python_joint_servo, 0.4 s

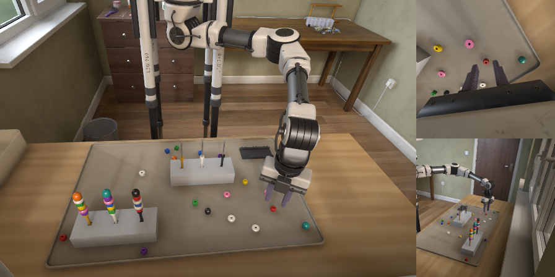R joints -60 95 102 78 -97 -79 13, 800 220 832, 0 0 -100, 50 86 0, 32. Torso joints 614. Base. Camera 1180 -34 1366, -76 12 -63, 11 99 5
arm.servo_j([-1.042, 1.656, 1.781, 1.367, -1.698, -1.382, 0.222])
arm.gripper.move(0.032)
torso.move(0.614)
base.move(0.000, 0.000, 0.000)

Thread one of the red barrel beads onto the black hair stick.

arm.servo_j([-1.032, 1.629, 1.802, 1.352, -1.678, -1.356, 0.223])
